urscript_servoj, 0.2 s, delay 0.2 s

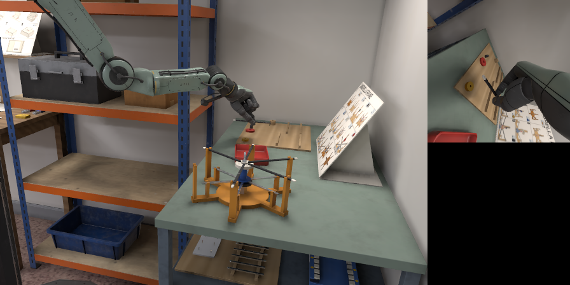R joints 5 26 66 20 -39 -68, 820 -26 106, 48 -34 -81, 71 69 14, 0, tips 19 46 148, 22 66 150, 8 54 76, -14 51 68. Torso joints 781. Base. Camera 18 -1144 470, 46 83 -32, 88 -48 3
servoj([0.0828, 0.4602, 1.1508, 0.3424, -0.6863, -1.1825])
rq_move(255)
set_thumb([0.019, 0.046, 0.148])
set_index([0.022, 0.066, 0.150])
set_middle([0.008, 0.054, 0.076])
set_ring([-0.014, 0.051, 0.068])
set_torso([0.781])
set_base([0.000, 0.000, 0.0000])

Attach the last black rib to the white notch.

servoj([0.0827, 0.4597, 1.1536, 0.3405, -0.6892, -1.1802])
set_thumb([0.021, 0.057, 0.145])
set_index([0.024, 0.055, 0.146])
set_ring([-0.014, 0.051, 0.067])
set_base([0.000, 0.000, 0.0008])
